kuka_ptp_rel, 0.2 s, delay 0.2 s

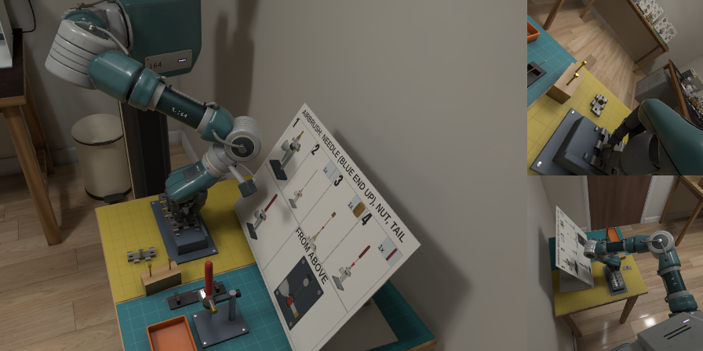R joints 106 18 -125 80 102 -106 153, 534 -144 61, -18 -3 -98, -21 -97 7, 0, tips 15 37 125, 16 55 126, 6 44 65, -10 42 58, -22 41 53. Torso joints 604. Camera 1161 -407 703, -64 47 -61, 55 83 7

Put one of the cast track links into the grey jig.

GRIP(7.3)
SET_thumb({thumb_x -0.5, thumb_y -4.0, thumb_z 0.1})
SET_index({index_x -0.9, index_y 6.3, index_z 0.0})
SET_middle({middle_x 0.0, middle_y -0.5, middle_z 3.1})
SET_ring({ring_x 0.0, ring_y -0.6, ring_z 1.7})
